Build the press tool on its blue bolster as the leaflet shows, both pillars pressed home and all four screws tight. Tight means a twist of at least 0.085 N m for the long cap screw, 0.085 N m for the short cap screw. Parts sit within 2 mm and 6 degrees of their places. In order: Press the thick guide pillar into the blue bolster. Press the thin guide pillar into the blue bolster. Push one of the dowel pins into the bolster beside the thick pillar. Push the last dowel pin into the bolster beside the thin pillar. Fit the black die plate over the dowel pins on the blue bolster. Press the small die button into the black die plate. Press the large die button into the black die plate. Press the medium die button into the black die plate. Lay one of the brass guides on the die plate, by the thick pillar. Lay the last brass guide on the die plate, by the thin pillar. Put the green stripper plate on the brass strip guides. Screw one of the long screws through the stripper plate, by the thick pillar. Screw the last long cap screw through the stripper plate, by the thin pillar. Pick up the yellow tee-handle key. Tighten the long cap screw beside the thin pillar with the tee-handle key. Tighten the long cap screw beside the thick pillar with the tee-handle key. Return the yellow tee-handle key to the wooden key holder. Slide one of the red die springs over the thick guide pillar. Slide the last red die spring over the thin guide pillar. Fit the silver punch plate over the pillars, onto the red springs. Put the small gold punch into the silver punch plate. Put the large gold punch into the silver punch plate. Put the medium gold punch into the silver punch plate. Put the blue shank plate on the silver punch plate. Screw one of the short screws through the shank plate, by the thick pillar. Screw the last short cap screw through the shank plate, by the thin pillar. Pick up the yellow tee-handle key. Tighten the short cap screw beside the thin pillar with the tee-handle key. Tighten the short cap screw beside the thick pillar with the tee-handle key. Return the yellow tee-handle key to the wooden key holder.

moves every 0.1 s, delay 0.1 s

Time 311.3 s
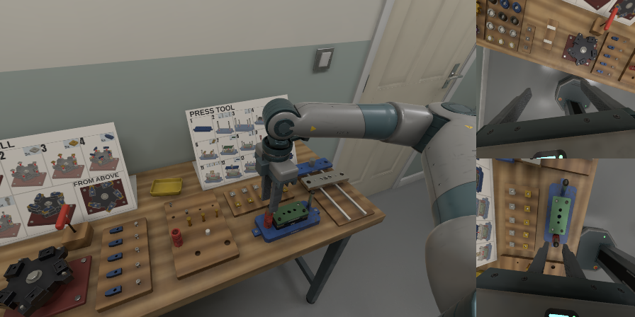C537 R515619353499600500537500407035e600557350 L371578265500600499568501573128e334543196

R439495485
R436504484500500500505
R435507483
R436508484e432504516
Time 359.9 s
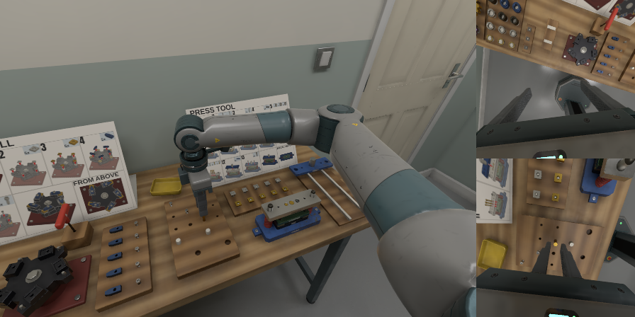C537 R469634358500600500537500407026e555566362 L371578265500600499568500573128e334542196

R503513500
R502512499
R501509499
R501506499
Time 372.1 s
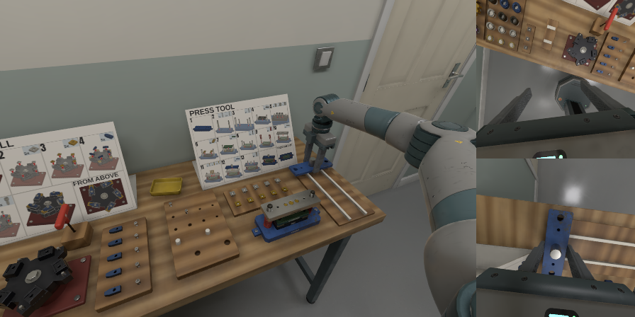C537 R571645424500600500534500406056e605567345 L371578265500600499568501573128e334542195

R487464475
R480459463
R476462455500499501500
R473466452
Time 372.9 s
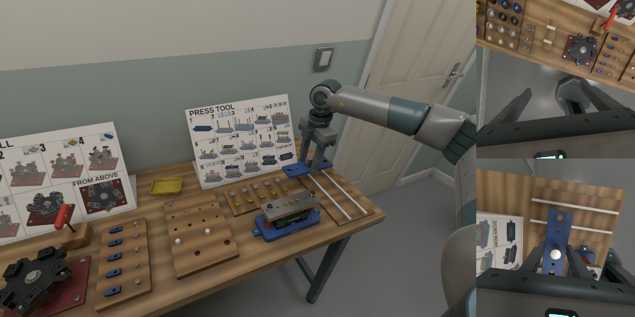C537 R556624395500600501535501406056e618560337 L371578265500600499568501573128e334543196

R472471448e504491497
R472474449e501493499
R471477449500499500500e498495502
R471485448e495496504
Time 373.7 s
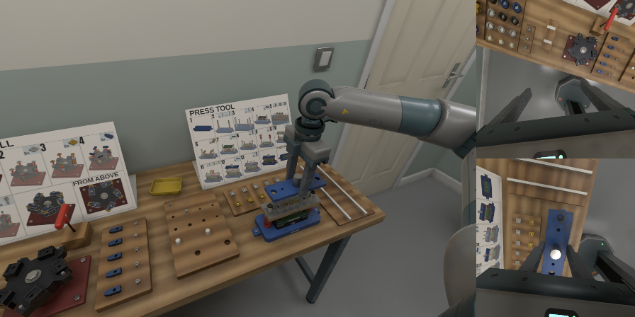C537 R537617362500600500537500407056e619557337 L371578265500600499568501573128e334542196

R496509492e497504502
R499505498e497502502
Re499500501
hold
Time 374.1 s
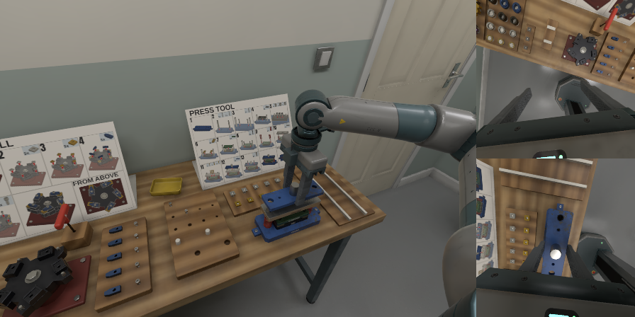C537 R536620360500600500537500407056e618558337 L371578265500600499568501573128e334542196

hold
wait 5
R500497498
R500498498500500499500
R500500498
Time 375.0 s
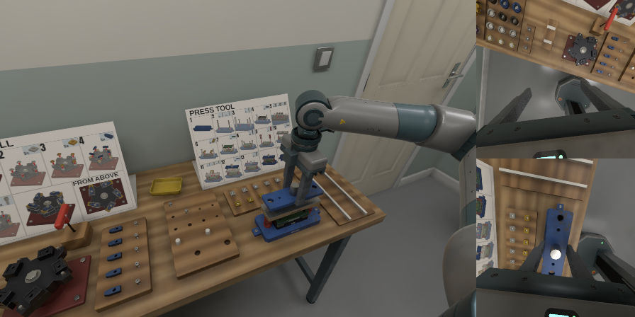C537 R536621360500600500537500407056e618558337 L371578265500600499568501573128e334542196

R500502498
R500503499
R500503499
R500502499
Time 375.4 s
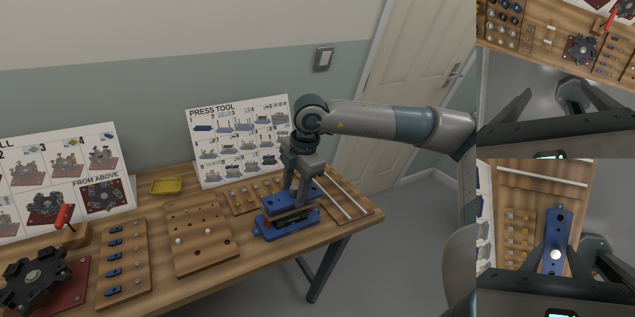C537 R536623360500600500537500407056e618559337 L371578265500600499568501573128e334542196

R500502498
R500502498
R500503498
R500503499
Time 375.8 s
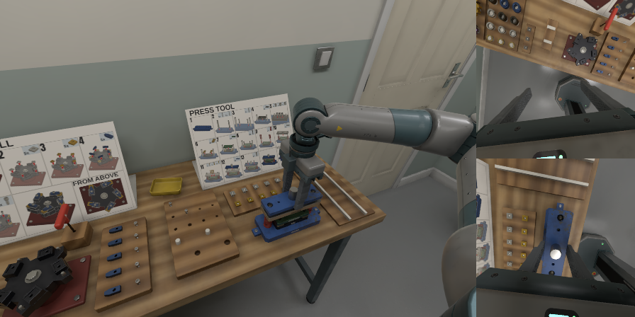C537 R536625360501600500537500407056e618560337 L371578265500600499568501573128e334542196

R500503499
R500501499
hold
hold
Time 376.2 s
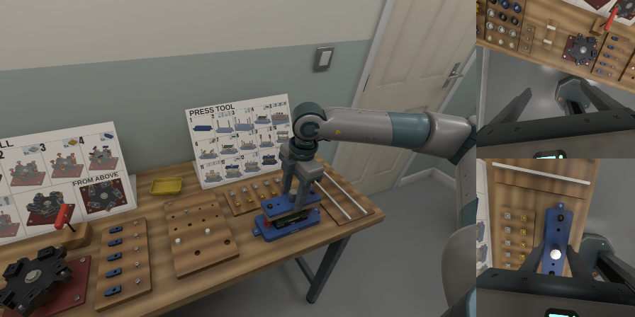C537 R536627360500600500537500407056e618561337 L371578265500600499568501573128e334542196

hold
hold
R500497498
hold
hold
R500500498500500500510
R500500498500500500508
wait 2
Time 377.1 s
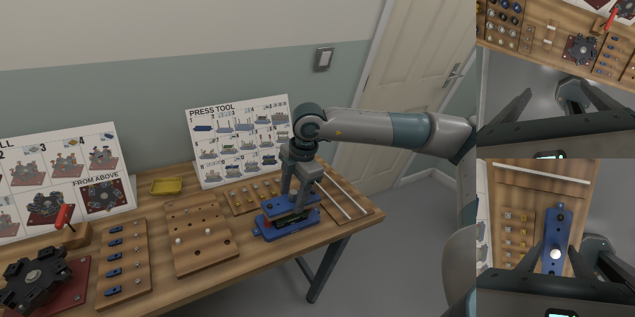C537 R536627360500600500537500407064e618561337 L371578265500600499568500573128e334543196

R501494499
R501484499
R501471499
R501461499
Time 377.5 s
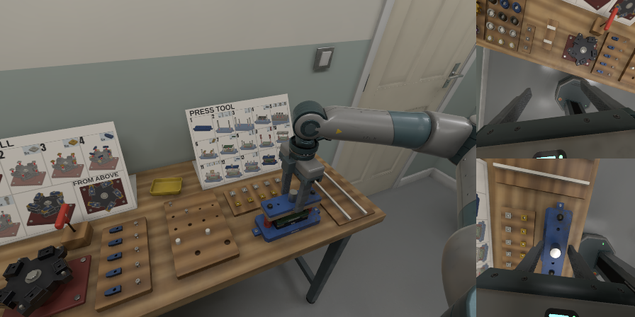C537 R536624360500600500537500407064e618559337 L371578265500600499568501573128e334543196

R490461500
R470468501e470486522
R451483502e454490532
R442499503e447496534
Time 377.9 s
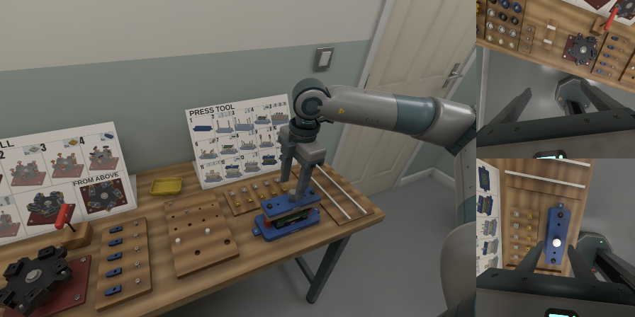C537 R530612361500600500537500407064e609554344 L371578265500600499568501573128e334543197

R439511503500500500460
R440517503500500500460
R440519503500500501479
R440520503
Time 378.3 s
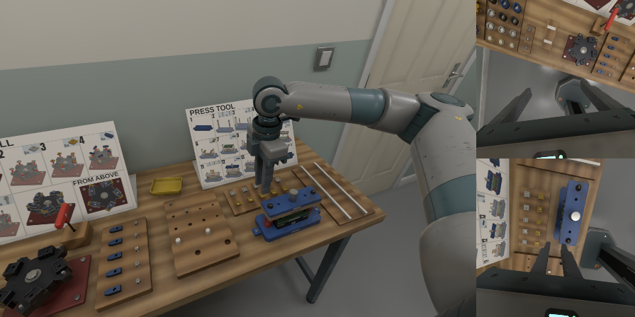C537 R508615362501600500537499407022e589556355 L371578265500600499568501573128e334542196

R440521503
R441521503
R441521503
R441522503e442511508
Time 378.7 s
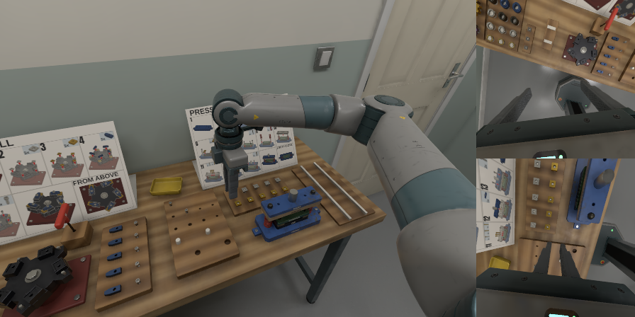C537 R486623363501600499537499407022e568561360 L371578265500600499568501573128e334542196

R442522504e441511505
R444522504e444512502
R450523503e449512500
R461520502e460512498
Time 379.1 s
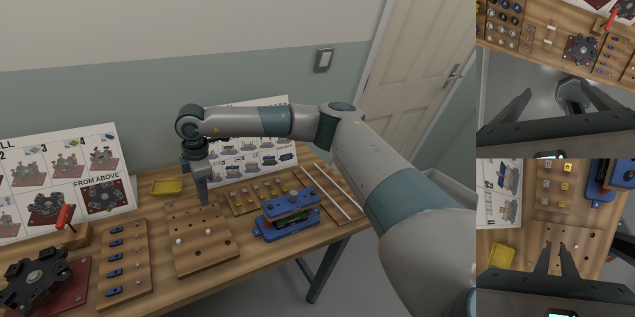C537 R465632365501600499537499407022e547565362 L371578265500600499568500573128e334543196

R474516502
R485513501501500501500
R494510500
R498505500
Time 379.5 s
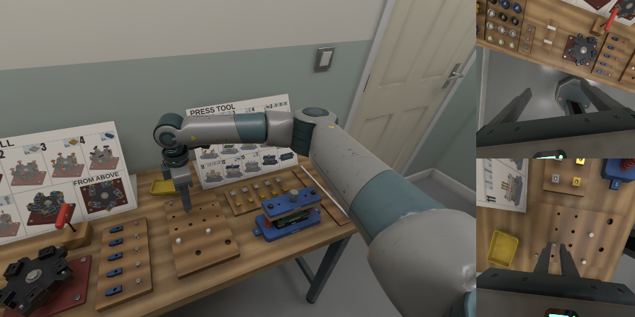C537 R455638365501600500537499407022e540568361 L371578265500600499568500573128e335542196

hold
hold
hold
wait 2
R502498500
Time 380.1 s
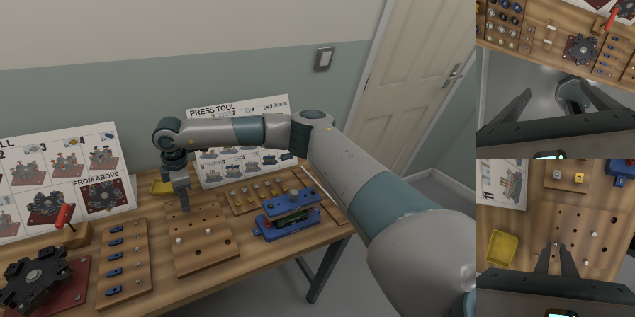C537 R455639366500600500537500407022e540568361 L371578265500600499568500573128e334542196

hold
R502498500
R502499500
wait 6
R501505499
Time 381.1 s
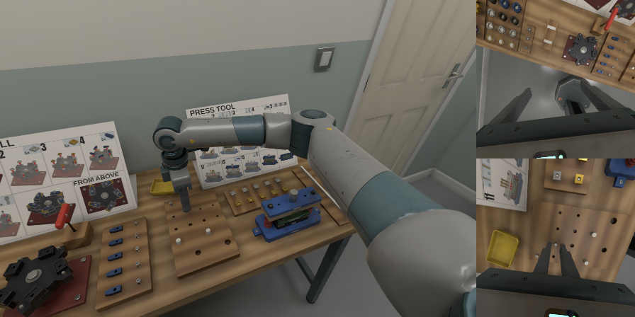C537 R455639366500600500537500407022e540568361 L371578265500600499568500573128e334542196

R501510499
R501513499
R501512499
R501509499
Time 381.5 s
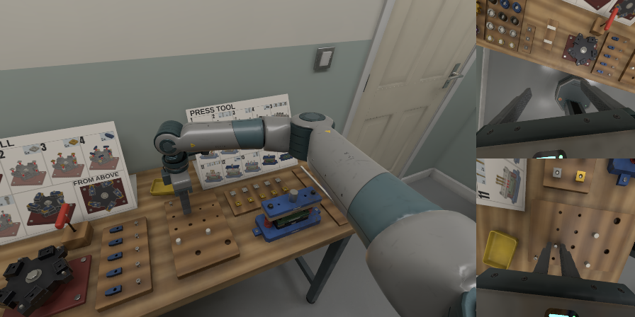C537 R455643366500600500537500407022e540571361 L371578265500600499568500573128e334542196

R501506499
hold
R501501500
hold
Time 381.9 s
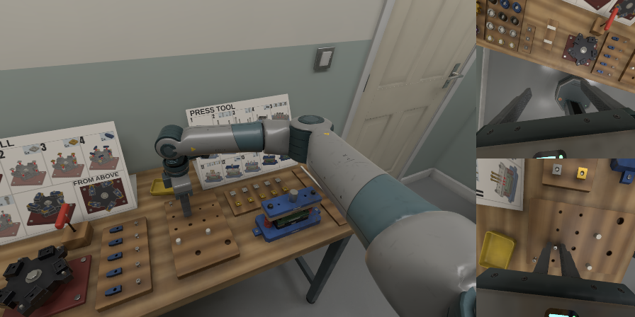C537 R455645366500600500537500407022e540572360 L371578265500600499568500573128e334542196

R501499500500500500478
hold
hold
R501499499
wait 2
R501486499
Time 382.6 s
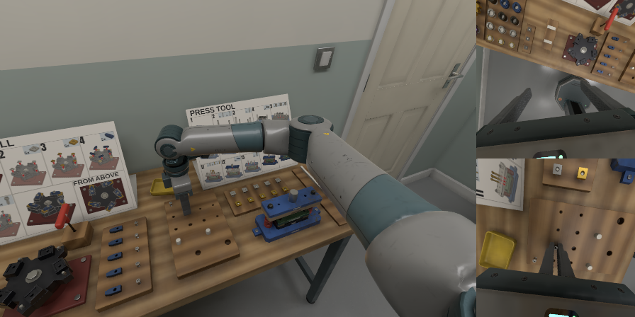C537 R455645366500600500537500407009e540572360 L371578265500600499568500573128e334542196

R504472499500498501500
R516462498500488501500
R532463495500476500500
R546467494500465500500
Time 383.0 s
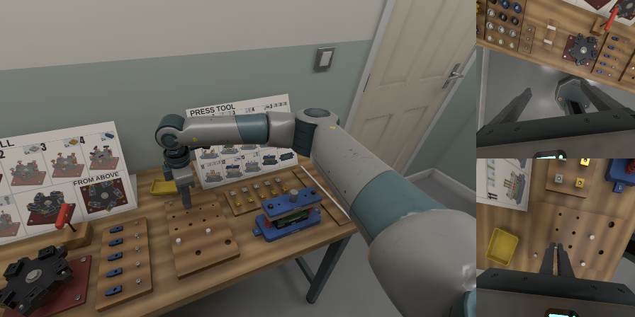C537 R460634365499600501549501413009e546566362 L371578265500600499568500573128e335542196

R553472493500460499500
R556475492499457499500
R557478491499456499500
R558478492499456499500
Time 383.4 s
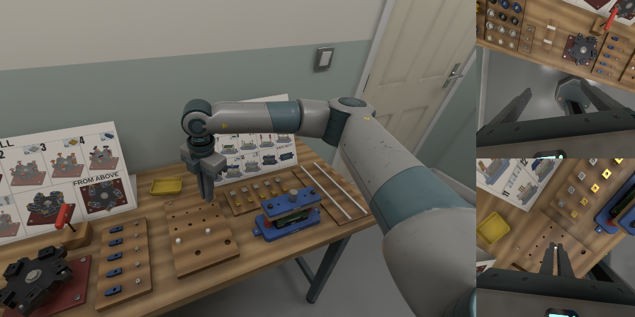C537 R479624362499600501586501449009e564560361 L371578265500600499568500573128e334542196

R558478492499456499500
R558478492500455499500
R558479491500455499500e554487484
R557479492500455499500
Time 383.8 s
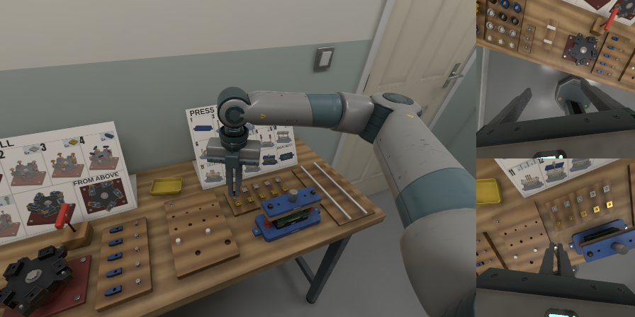C537 R499617360499600501600500503009e584556356 L371578265500600499568500573128e334543196

R557480492499456499500
R556487492499456499500
R554497492499459499500
R542508494500467499500
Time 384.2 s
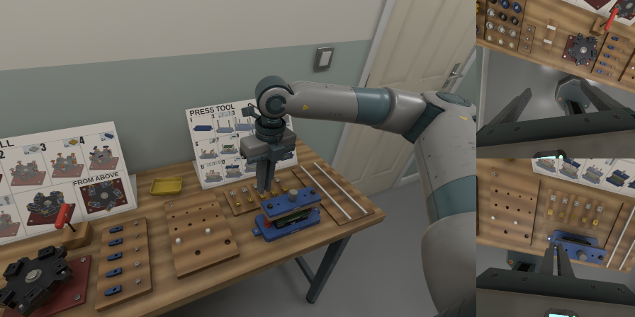C537 R519612357500600500584500555009e603555348 L371578265500600499568500573128e334542196

R528515496500478500500
R514517498500489500500
R506515499
R501509499
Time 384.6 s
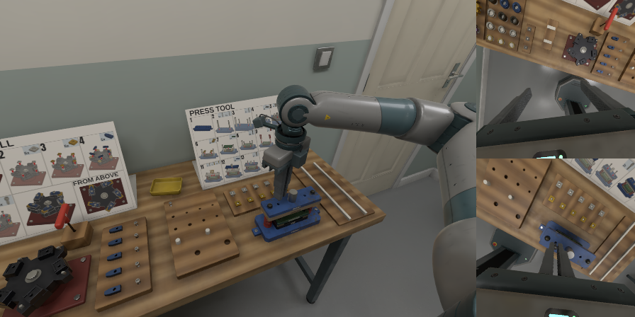C537 R526617356500600500571500570009e610558344 L371578265500600499568500573128e334542196

hold
hold
hold
hold
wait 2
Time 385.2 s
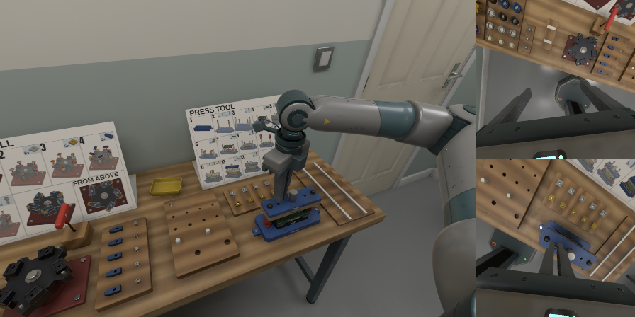C537 R526619356500600500571500570009e610558344 L371578265500600499568500573128e334542196

R500499499
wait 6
R500501499
R500502500
R501504500
R501504500
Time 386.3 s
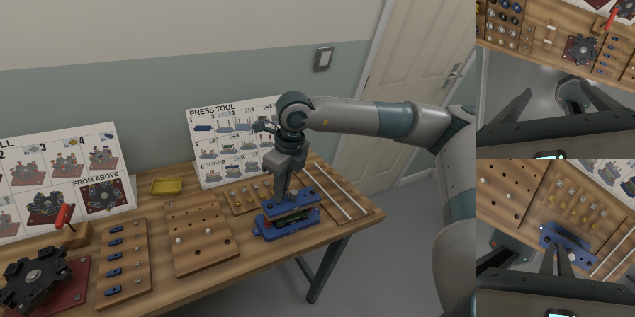C537 R526619356500600500571500570009e610559344 L371578265500600499568500573128e334542196

R501505499
R500505499
R500505499
R501505499
